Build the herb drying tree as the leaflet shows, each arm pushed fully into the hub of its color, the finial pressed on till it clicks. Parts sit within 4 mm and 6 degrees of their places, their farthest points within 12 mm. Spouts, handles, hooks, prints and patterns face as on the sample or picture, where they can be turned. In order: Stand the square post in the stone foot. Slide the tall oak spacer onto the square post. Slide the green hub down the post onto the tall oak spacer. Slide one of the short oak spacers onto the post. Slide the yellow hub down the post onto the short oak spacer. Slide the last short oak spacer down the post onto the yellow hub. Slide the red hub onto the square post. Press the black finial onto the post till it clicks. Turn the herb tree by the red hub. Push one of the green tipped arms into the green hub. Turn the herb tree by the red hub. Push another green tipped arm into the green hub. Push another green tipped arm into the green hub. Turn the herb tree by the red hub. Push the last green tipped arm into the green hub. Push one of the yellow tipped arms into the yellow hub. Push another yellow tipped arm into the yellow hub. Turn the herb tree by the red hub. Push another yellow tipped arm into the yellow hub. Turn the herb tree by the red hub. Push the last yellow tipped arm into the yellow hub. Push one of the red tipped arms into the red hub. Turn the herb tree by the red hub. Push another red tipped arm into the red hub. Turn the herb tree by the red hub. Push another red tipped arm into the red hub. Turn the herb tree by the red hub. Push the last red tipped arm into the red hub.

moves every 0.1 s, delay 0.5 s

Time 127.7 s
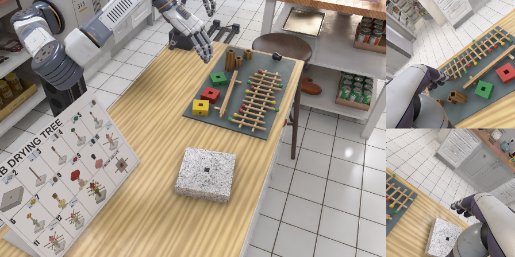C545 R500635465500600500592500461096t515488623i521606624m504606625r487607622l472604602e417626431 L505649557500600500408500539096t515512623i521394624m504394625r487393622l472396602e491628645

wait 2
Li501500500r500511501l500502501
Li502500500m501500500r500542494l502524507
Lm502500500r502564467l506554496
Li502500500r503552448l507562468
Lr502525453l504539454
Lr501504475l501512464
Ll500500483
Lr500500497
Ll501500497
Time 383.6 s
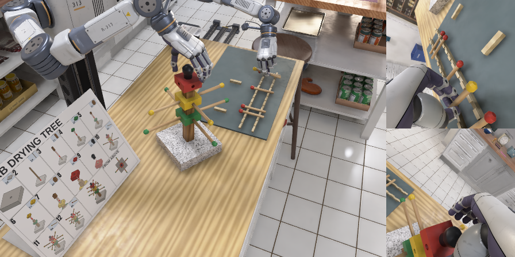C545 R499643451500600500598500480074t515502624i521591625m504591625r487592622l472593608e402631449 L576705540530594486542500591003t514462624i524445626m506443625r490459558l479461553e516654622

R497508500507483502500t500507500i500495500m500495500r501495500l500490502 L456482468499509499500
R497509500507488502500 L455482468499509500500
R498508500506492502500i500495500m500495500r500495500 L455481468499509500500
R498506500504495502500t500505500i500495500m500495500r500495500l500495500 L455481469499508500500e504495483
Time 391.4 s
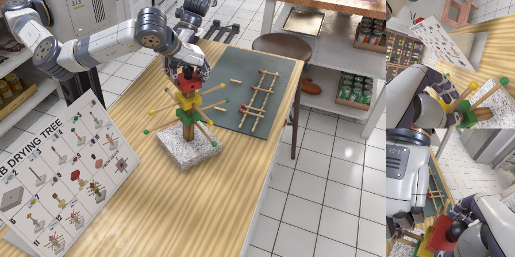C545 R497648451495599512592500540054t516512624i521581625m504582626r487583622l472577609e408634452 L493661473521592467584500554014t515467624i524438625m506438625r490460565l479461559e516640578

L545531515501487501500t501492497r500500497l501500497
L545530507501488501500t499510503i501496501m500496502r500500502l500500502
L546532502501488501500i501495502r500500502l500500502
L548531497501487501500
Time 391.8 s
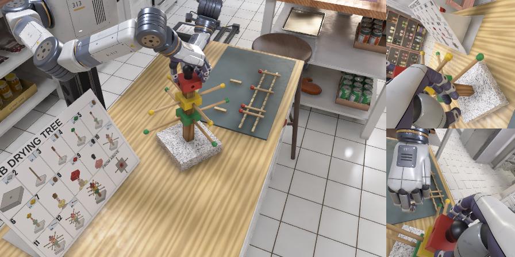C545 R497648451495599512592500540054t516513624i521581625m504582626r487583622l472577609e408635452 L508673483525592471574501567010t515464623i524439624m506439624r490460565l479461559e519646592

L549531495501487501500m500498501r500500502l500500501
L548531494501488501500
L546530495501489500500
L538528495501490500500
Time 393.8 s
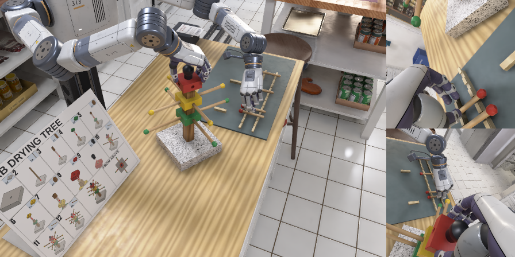C545 R497648452495599512592500540054t516513624i521581625m504582626r487583622l472577609e408634452 L556706486531594487539500592014t515467624i524438626m506439625r490460566l478461559e516657585

L500505500
L500510500
L501513499
L501515499501500501500
L501514499
L500511500
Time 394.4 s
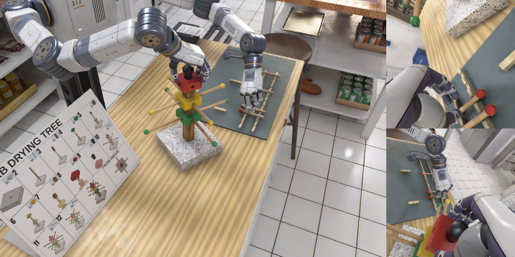C545 R497648452495599512592500540054t516513624i521581625m504582626r487583622l472577609e408634452 L556707487531594487539500592014t515467624i524438626m506439625r490460566l478461559e516657585

Rt501536491m501488498 L500508500
hold
hold
hold
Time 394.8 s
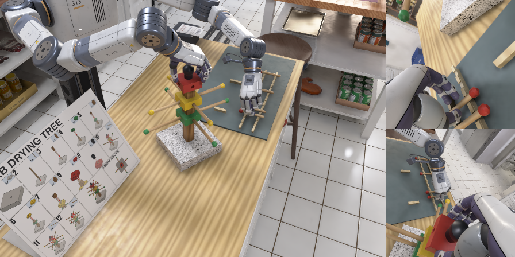C545 R497648452495599512592500540054t516513624i521581625m504582626r487583622l472577609e408634452 L556713486530595488539500592014t515467624i524438626m506439625r490460566l478461559e515659584

Lt500496501i500506500m500505500
hold
Lt500496500i500507499m500505500
Lt500494500i500507500m500505500
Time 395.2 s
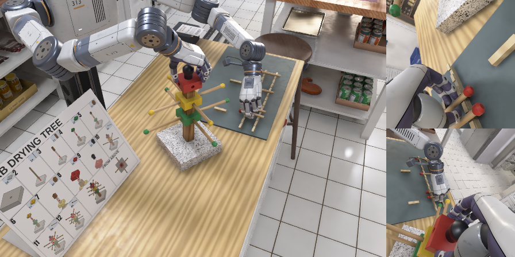C545 R497648452495599512592500540054t515513624i521581625m505582626r487583622l472577609e408634452 L556714487530595488539500592014t515467624i524439626m506439625r490460566l478461559e514660584

Lt500493498i499504499m500503499
Lt502483494i498508496m500506496r500500497l501500498
Lt503475489i497512494m499510494
Lt503481492i498509495m499508496r500500497l501499497
Lt502483493i498508496r500500497l501500497
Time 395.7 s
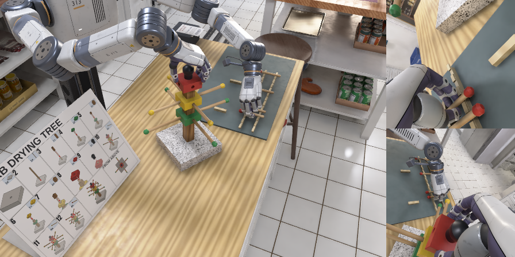C545 R497648452495599512592500540054t515513624i521581625m505582626r487583622l472577609e408634452 L556714486530595488539500592006t515465625i524444626m506443626r490460566l478461559e514660584

L500501499r500500497
Lr500500497l500500498
hold
Lr500500497l500500498
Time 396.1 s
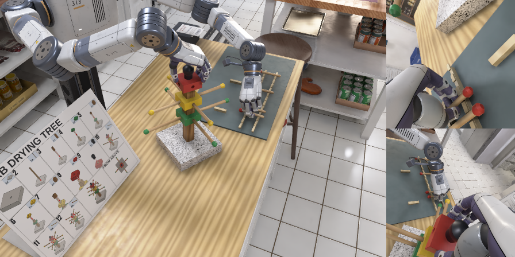C545 R497648452495599512592500540054t515513624i521581625m505582626r487583622l472577609e408634452 L556714487530595488539500592003t515462624i524445626m506443625r490460564l479461558e514660584

hold
L500498500r500499497l500499498
L500495500
L500489500
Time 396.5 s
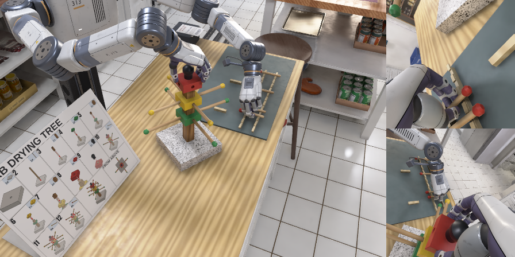C545 R497648452495599512592500540054t515513624i521581625m505582626r487583622l472577609e408634452 L556715486530595488539500592003t515463624i523445625m506444625r490460560l479460554e514660584

L498483500499501500500
L491476501499503500500m500508496r499499499l500499499
L482473503498505501500
L472468505497508502500e506489521
L463467507497510502500r500498499e506488524
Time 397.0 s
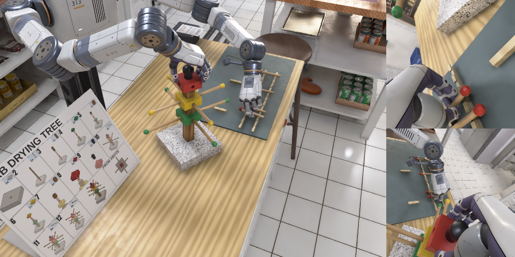C545 R497648452495599512592500540054t515513624i521581625m505582626r487583622l472577609e408634452 L556713487530595488539500592003t515462624i523445625m506443625r490459557l479459552e515660584

L457465507496512503500t502482494
L454465507496513503500t502480492i498510496m499510495
L455464507496513503500t503478491i498511496m499511495
L455464505496513503500t503476490i498512495m499511494
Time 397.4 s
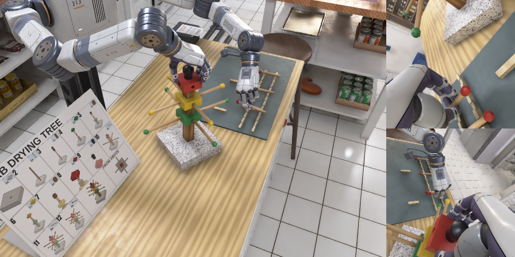C545 R497648452495599512592500540054t515513624i521581625m505582626r487583622l472577609e408634452 L549702487528594483545503589003t515463624i523445625m506444625r490458556l478458551e517656590

L456465501496513503500
L457465494496513503500e501491497
L459465487496512503500e501489488
L460465481496512503500t502480492i498509497m499509496
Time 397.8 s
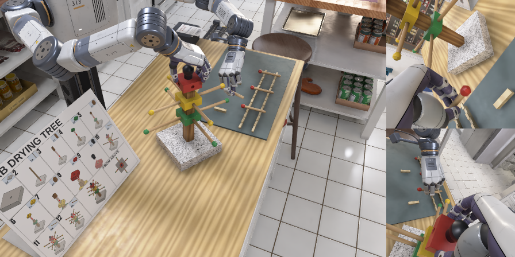C545 R497648452495599512592500540054t515513624i521581625m505582626r487583622l472577609e408634452 L531688490522594474559509580003t515462624i523445625m506444625r490457556l478458551e518653598

L460465478496513503500t501484494i498507497m499508497
L461465476495513503500
L463467476495512503500i498508497m500508496
L465467475496512503500
